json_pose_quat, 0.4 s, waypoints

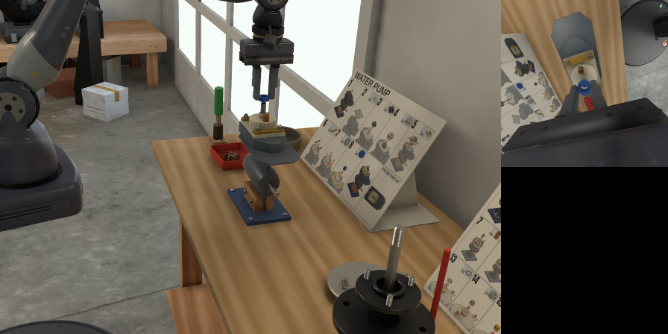R 566 -170 291, -1 0 -100, -98 22 1, 25. Base. Camera -101 -1210 700, 47 77 -43, 86 -51 4
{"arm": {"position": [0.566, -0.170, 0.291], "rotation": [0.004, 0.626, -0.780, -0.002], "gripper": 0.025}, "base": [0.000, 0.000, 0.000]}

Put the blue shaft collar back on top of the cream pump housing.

{"arm": {"position": [0.567, -0.170, 0.278], "rotation": [0.005, 0.626, -0.780, -0.002], "gripper": 0.001}}
